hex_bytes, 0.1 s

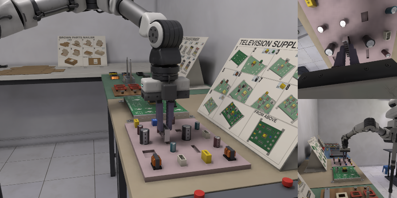R 40 224 597, 1 100 0, 98 -1 21, 12. Base. Camera 279, 0 25 97, 100 0 0

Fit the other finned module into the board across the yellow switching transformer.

81A80373D800800800FFF800800800
